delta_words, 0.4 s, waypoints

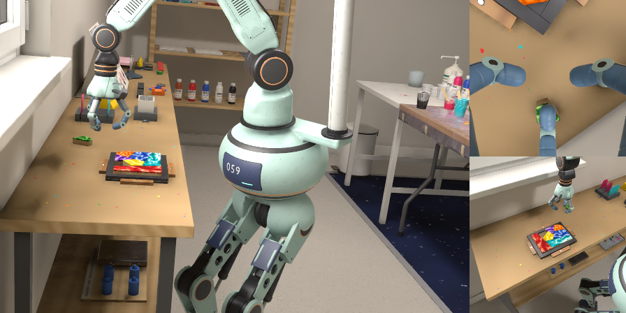R -323 426 1621, 0 100 -1, -97 0 -23, 46, tips 0 -31 132, 27 16 132, -27 15 133. Base. Camera 499, 3 28 96, 100 -10 0

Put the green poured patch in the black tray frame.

R left 62 down 12 away 71 ccw 10 open 1t500500500i500500500m500500500 B500500500
